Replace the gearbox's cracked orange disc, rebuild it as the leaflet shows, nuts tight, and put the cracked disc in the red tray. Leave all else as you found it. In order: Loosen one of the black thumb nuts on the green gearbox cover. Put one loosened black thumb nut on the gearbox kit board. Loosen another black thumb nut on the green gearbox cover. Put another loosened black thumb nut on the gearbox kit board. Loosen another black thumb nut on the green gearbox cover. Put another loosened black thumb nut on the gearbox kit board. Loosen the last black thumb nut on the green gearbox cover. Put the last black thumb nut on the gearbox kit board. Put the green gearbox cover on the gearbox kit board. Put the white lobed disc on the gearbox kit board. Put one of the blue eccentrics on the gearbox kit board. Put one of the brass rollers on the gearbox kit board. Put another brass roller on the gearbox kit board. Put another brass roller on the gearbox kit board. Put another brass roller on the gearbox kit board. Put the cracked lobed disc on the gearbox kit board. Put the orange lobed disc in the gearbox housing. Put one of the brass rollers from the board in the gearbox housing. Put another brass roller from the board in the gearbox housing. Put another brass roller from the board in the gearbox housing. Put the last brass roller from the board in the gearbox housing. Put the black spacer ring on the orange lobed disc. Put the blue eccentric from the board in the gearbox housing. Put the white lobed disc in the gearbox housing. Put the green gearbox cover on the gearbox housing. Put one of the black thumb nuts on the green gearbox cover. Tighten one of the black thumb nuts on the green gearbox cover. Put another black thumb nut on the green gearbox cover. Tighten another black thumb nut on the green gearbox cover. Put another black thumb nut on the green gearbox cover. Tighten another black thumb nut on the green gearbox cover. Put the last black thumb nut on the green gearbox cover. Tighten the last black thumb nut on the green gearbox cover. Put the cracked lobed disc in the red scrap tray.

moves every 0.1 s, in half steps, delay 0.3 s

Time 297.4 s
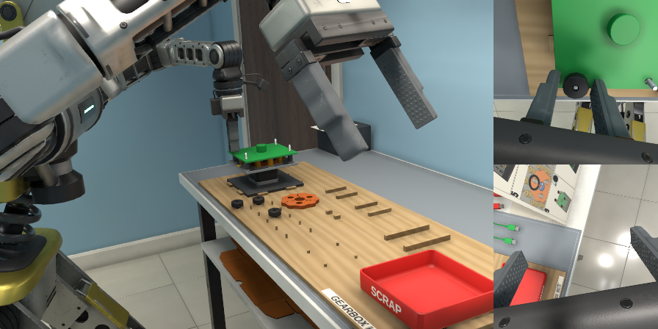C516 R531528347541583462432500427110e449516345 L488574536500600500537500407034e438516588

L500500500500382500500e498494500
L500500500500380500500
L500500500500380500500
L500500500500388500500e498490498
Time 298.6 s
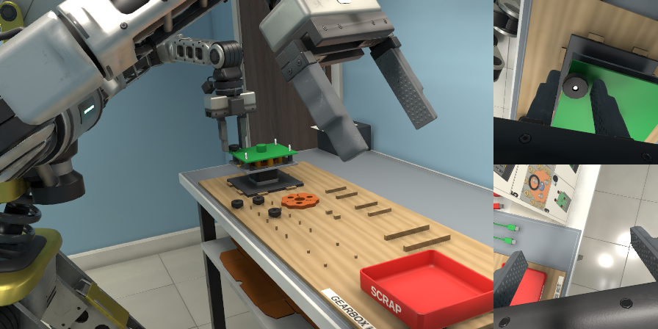C516 R531528347541583462432500427110e449516345 L488573536500600500590500543025e438513587

L500500500500508500500
L500500500500550500500
L500500500500594500500
L500500500500616500500e502504500
L500500500500620500500
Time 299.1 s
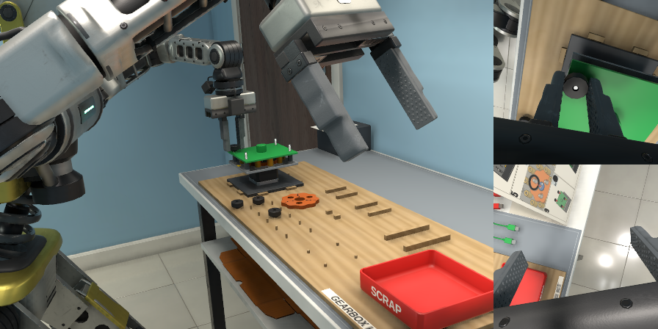C516 R531528347541583462432500427110e449516345 L488573536500600500593500537025e438514588

L500500500500620500500
L500500500500620500500e500506502
L500500500500620500500
L500500500500620500500
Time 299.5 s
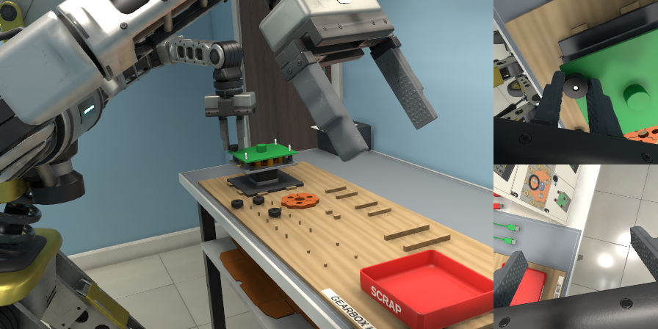C516 R531528347541583462432500427110e449516345 L488574536500600500590500456025e438515588

L500500500498620500500e500502500
L500500500498622500500
L500500500500622500500
L500500500500620500500
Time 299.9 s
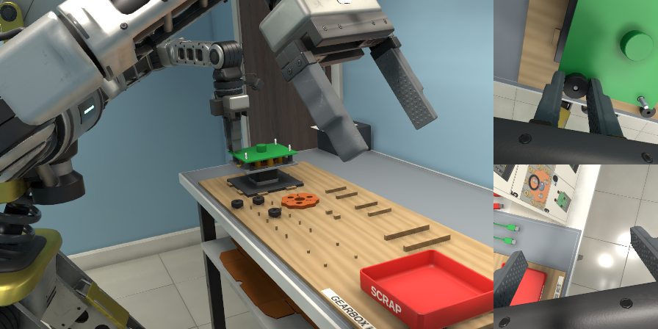C516 R531528347541583462432500427110e449516346 L488574536500600500523500403025e438516588

L500500500500620500500e500502500
L500500500500620500500
L500500500500620502500
L500500500500620502500
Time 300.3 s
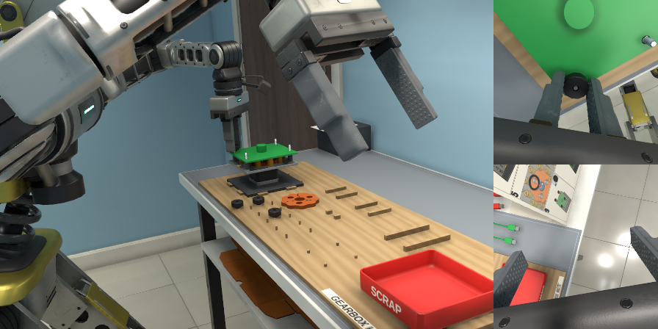C516 R531528347541583462432500426110e449516346 L488574536500600500439500421025e438518588

L500500500500620500500e500502500
L500500500500620500500
L500500500500620502500
L500500500500622502500
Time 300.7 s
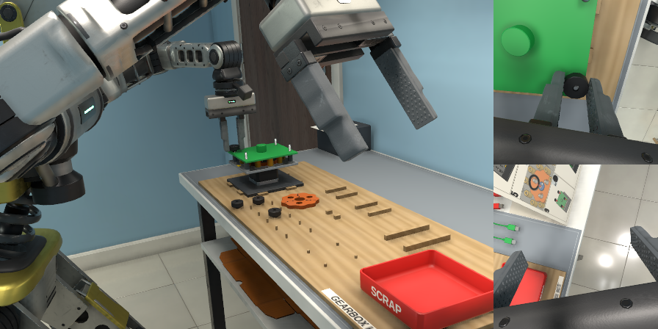C516 R531528347541583462432500426110e449516346 L488574536501600500400501508025e438519589

L500500500500622500500e500500500
L500500500500620500500
L500500500500620500500
L500500500500620500500
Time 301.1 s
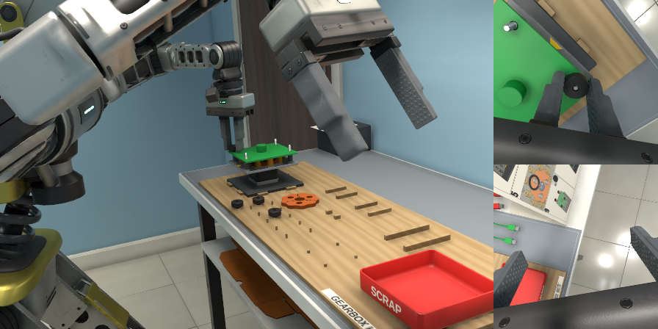C516 R531527347541583462432500426110e449516346 L488574536500600500443500582025e439520589

L500500500500620500500e502500498
L500500500500612500500
L500500500500572500500
hold
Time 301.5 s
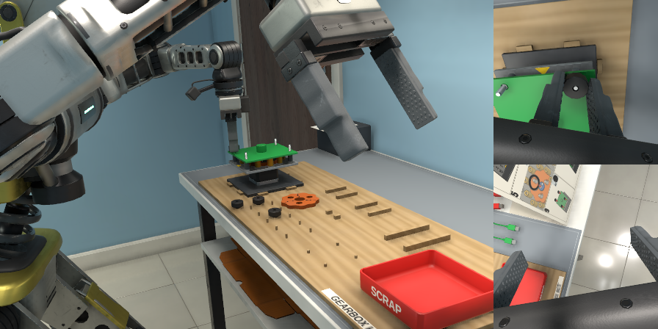C516 R531528347541583462432500426110e449516346 L488574536500600500517500599025e439521589

L500500500500504500500
hold
L500500500500500500514
L500500500500496500509
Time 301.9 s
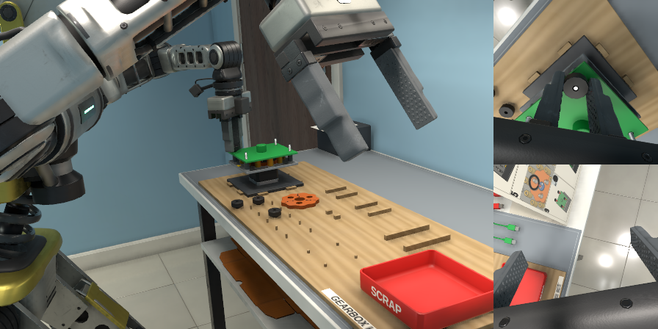C516 R531528347541583462432500427110e449516346 L488574536500600500556500583025e439521589

L500500500500484500500
L500500500500444500500
L500500500500404500500
L500500500500384500500e500492498
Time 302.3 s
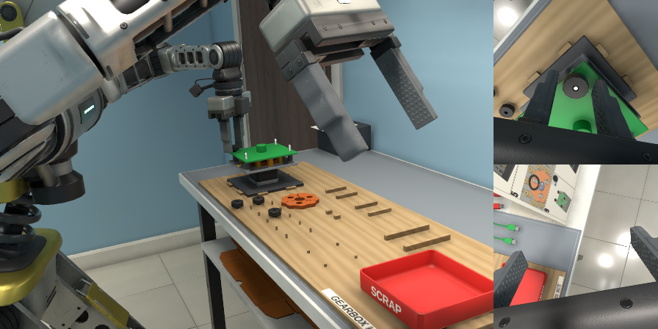C516 R531528347541583462432500427110e449516346 L488574536500600500554500584034e439521589

L500500500500380500500
L500500500500380500500
L500502500500382500500e500494498
L500500500500382500500
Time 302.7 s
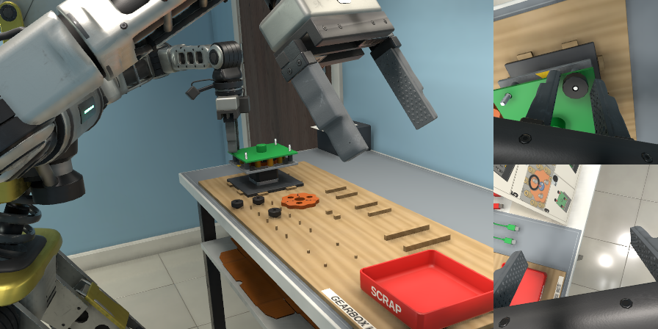C516 R531528347541583462432500427110e449516346 L488574536500600500477500597034e439521589

L500498498500380500500
L500500500500380500500e500492498
L500502500500380500500
L500500500500380500500
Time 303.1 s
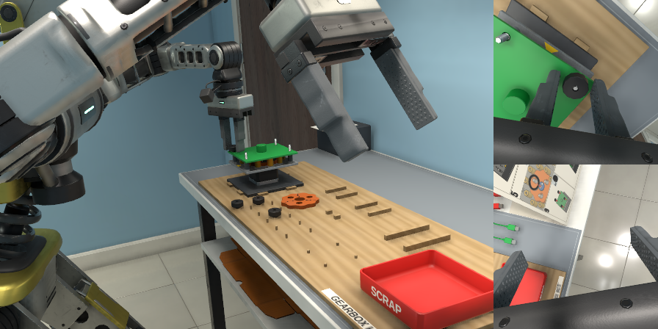C516 R531528347541583462432500427110e449516346 L488574536500600500410500545034e438520589

L500500500500380500500e500492498
L500500502500380500500
L500500500500382500500
L500500500500382500500
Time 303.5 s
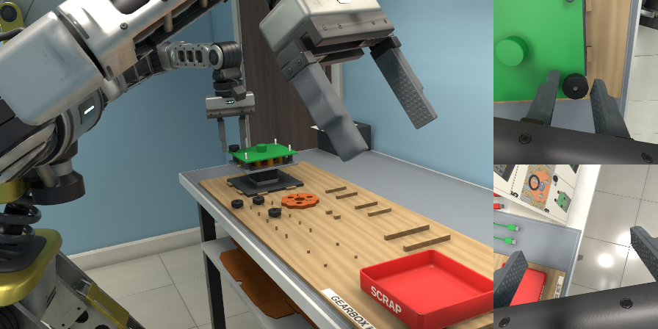C516 R531527347541583462432500427110e449516346 L488574536500600500405500469034e438518588

L500500500500380500500e500490498
L500500500500380500500
L500500500500380500500
L500500500500380500500e500494498
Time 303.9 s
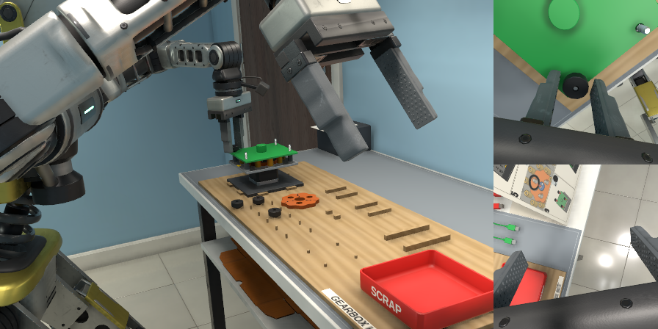C516 R531527347541583462432500426110e449516346 L488574536500600500473500404034e438517588

L500500500500382500500
L500500500500382500500
L500500500500380500500e498490498
L500500500500380500500
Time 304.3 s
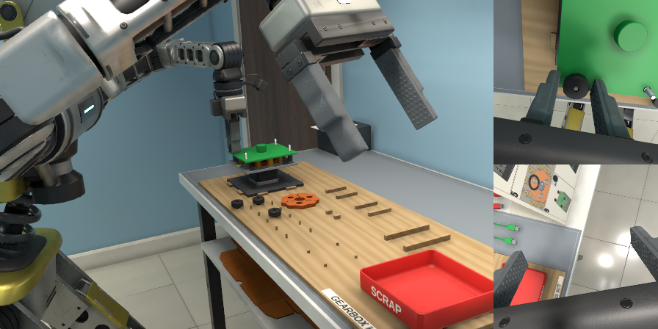C516 R531528347541583462432500427110e449516345 L488574536500600500557500418034e438516588

L500498498500380498500
L500500500500380498500e496492500
L500500500500388500500
L500500500500430500500
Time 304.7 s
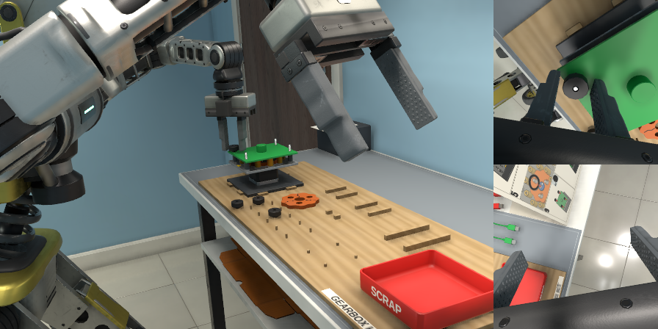C516 R531528347541583462432500427110e449516346 L488574536500600500598500481034e438515588

L500500500500474500500
hold
hold
L500500500500500500480
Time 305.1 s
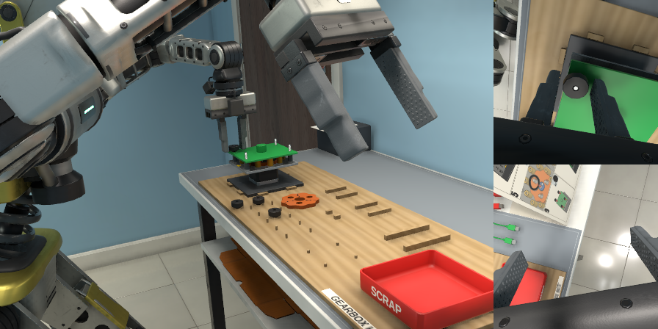C516 R531527347541583462432500426110e449516346 L488574536500600500590500544034e438513587

hold
hold
hold
L500500500500510500500
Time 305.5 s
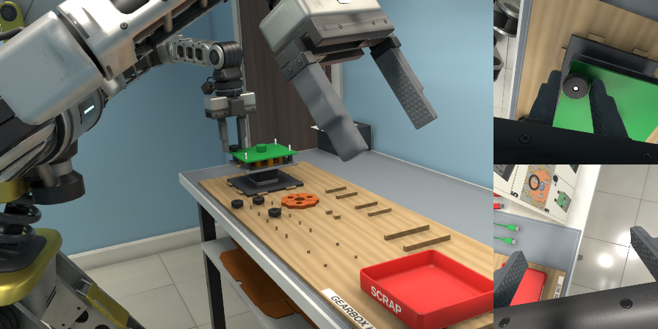C516 R531528347541583462432500426110e449516346 L488574536500600500590500544023e438513587

L500500500500550500500
L500500500500594500500
L500500500500616500500e500506502
L500500500500620500500
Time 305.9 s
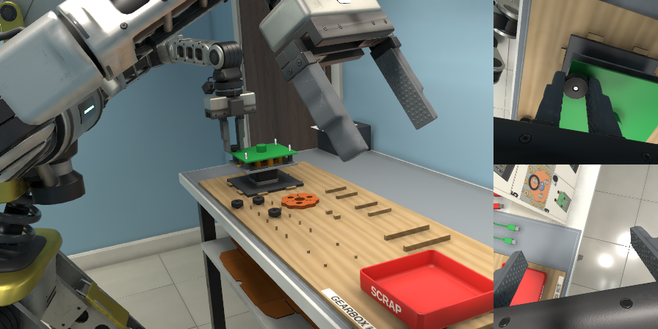C516 R531528347541583462432500427110e449516346 L488574536500600500595500530023e438514588

L500500500500620500500e500502500
L500500500500620500500
L500500500500622500500
L500500500500622500500e502504500
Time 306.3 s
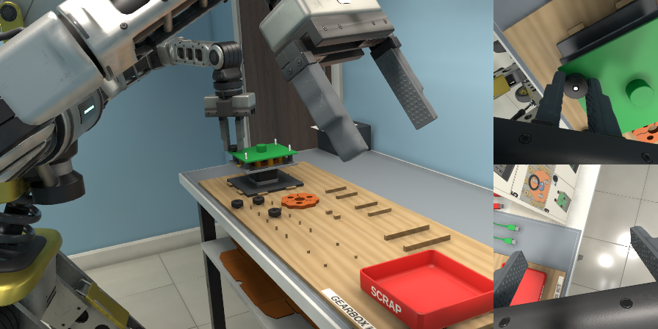C516 R531528347541583462432500427110e449516346 L488574536500600500585500447023e438515588

L500500500500620502500
L500500500500620502500
L500500500500620500500
L500500500500620500500e500502500
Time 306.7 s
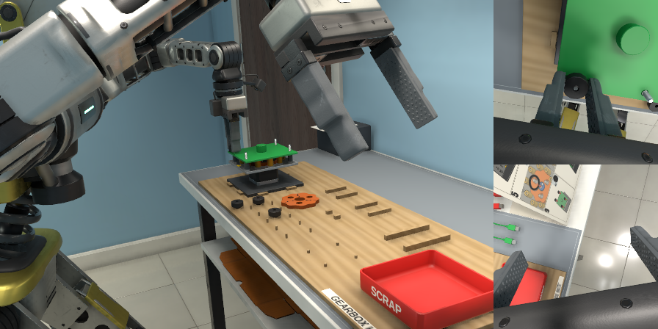C516 R531527347541583462432500426110e449516346 L488574536500600500512500401023e438516588

L500500500500622500500
L500500500500622500500
L500500500500620500500e502504500
L500500500500620500500
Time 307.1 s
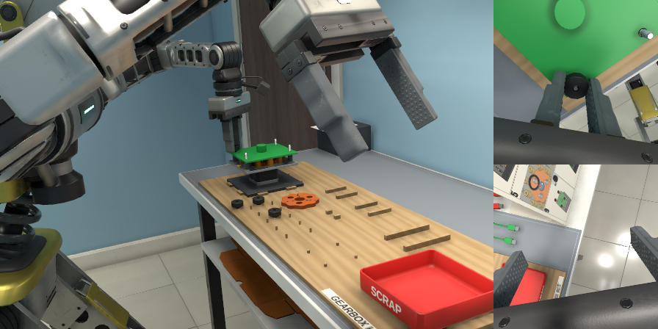C516 R531528347541583462432500427110e449516346 L488574536500600500431500428023e438518588

L500500500500620500500
L500500500500620500500e500502500
L500500500500622500500
L500500500500622500500
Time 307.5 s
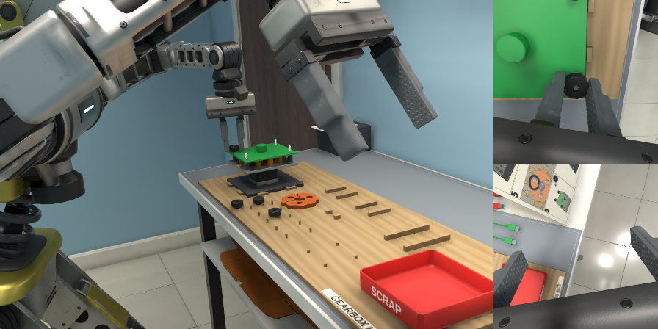C516 R531528347541583462432500427110e449516345 L488574536500600500402500519023e438519589

L500500500500620500500
L500500500500620500500e500500500
L500500500500620500500
L500500500500622500500
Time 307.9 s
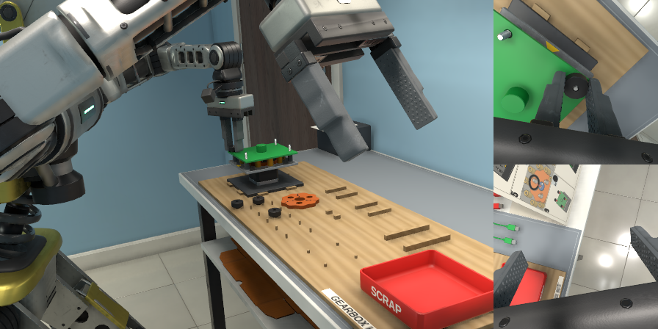C516 R531528347541583462432500427110e449516345 L488574536500600500453500588023e439521589

L500500500500622500500
L500500500500612500500e500500500
L500500500500570500500
L500500500500528500500
